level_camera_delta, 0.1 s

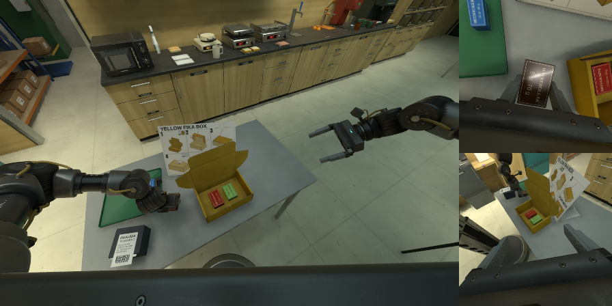R 329 426 382, -83 56 1, -1 -4 100, 110. L -273 712 286, 0 94 34, 100 -1 2, 53. Base. Camera 807, 0 77 64, 100 0 0

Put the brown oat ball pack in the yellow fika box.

R500500500 L553483490499487500485 B500500500
